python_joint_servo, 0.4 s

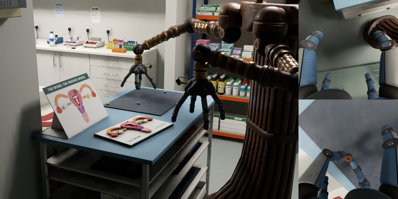R joints 79 93 -119 75 101 -63 -76, 568 -767 66, 0 0 -100, 37 93 0, 24, tips 0 -22 178, 128 0 171, 0 22 178, -126 0 172. L joints 86 78 -83 130 84 -103 132, 479 429 235, 0 0 -100, -2 -100 0, 195, tips 0 110 179, 110 0 179, 0 -110 179, -110 0 179. Torso joints 404. Base. Camera 964 1904 774, -17 -94 -29, -98 17 1
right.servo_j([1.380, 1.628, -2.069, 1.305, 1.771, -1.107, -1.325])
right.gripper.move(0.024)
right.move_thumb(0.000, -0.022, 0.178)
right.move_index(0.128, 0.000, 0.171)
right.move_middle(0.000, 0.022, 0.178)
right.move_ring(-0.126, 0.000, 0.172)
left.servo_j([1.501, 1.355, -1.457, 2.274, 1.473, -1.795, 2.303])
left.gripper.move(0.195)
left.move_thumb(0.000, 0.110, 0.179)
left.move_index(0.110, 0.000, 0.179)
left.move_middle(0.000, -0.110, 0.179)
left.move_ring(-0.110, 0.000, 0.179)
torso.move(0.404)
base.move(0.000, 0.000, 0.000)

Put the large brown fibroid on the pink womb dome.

right.servo_j([1.325, 1.694, -2.084, 1.543, 1.729, -1.066, -1.019])
right.gripper.move(0.009)
right.move_thumb(0.000, -0.018, 0.177)
right.move_index(0.126, 0.000, 0.172)
right.move_middle(0.000, 0.016, 0.176)
left.servo_j([1.501, 1.356, -1.454, 2.274, 1.476, -1.795, 2.304])
torso.move(0.402)
